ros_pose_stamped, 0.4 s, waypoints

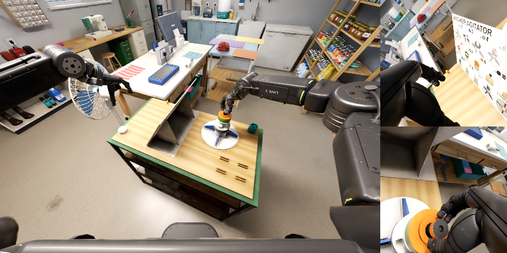R 644 -195 216, -16 -7 -98, 92 36 -18, 32, tips 13 17 104, 20 62 105, 5 62 105, -8 34 54, -18 33 49. L 574 282 353, 1 -1 -100, -90 43 -1, 80, tips 12 7 104, 20 -86 105, 6 -85 105, -8 -34 55, -18 -33 50. Base. Head 0 49. Camera 133 0 669, 66 0 -75, 0 -100 0
right_pose: {position: {x: 0.6441, y: -0.1946, z: 0.2157}, orientation: {x: -0.560, y: -0.824, z: 0.075, w: 0.048}}
right_gripper: {position: 0.0324}
right_thumb: {thumb_x: 0.0130, thumb_y: 0.0167, thumb_z: 0.1042}
right_index: {index_x: 0.0196, index_y: 0.0616, index_z: 0.1053}
right_middle: {middle_x: 0.0054, middle_y: 0.0618, middle_z: 0.1048}
right_ring: {ring_x: -0.0081, ring_y: 0.0345, ring_z: 0.0540}
right_little: {little_x: -0.0181, little_y: 0.0326, little_z: 0.0488}
left_pose: {position: {x: 0.5745, y: 0.2815, z: 0.3526}, orientation: {x: -0.536, y: 0.844, z: -0.006, w: 0.001}}
left_gripper: {position: 0.0798}
left_thumb: {thumb_x: 0.0121, thumb_y: 0.0069, thumb_z: 0.1043}
left_index: {index_x: 0.0199, index_y: -0.0857, index_z: 0.1054}
left_middle: {middle_x: 0.0056, middle_y: -0.0853, middle_z: 0.1050}
left_ring: {ring_x: -0.0082, ring_y: -0.0341, ring_z: 0.0551}
left_little: {little_x: -0.0177, little_y: -0.0331, little_z: 0.0495}
base: {forward: 0.0000, left: 0.0000, turn_left: 0.000}
head: {pan: -0.002, tilt: 0.848}

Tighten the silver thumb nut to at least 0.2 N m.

right_pose: {position: {x: 0.6436, y: -0.1947, z: 0.2160}, orientation: {x: -0.558, y: -0.825, z: 0.074, w: 0.049}}
right_gripper: {position: 0.0302}
right_thumb: {thumb_x: 0.0130, thumb_y: 0.0187, thumb_z: 0.1042}
right_index: {index_x: 0.0196, index_y: 0.0589, index_z: 0.1052}
right_middle: {middle_x: 0.0054, middle_y: 0.0598, middle_z: 0.1048}
right_ring: {ring_x: -0.0081, ring_y: 0.0335, ring_z: 0.0556}
right_little: {little_x: -0.0179, little_y: 0.0325, little_z: 0.0499}
left_pose: {position: {x: 0.5742, y: 0.2821, z: 0.3525}, orientation: {x: -0.536, y: 0.844, z: -0.006, w: 0.000}}
left_gripper: {position: 0.0799}
left_thumb: {thumb_x: 0.0122, thumb_y: 0.0063, thumb_z: 0.1045}
left_index: {index_x: 0.0198, index_y: -0.0849, index_z: 0.1054}
left_middle: {middle_x: 0.0048, middle_y: -0.0861, middle_z: 0.1057}
left_ring: {ring_x: -0.0083, ring_y: -0.0342, ring_z: 0.0547}
left_little: {little_x: -0.0175, little_y: -0.0331, little_z: 0.0497}
head: {pan: 0.000, tilt: 0.848}
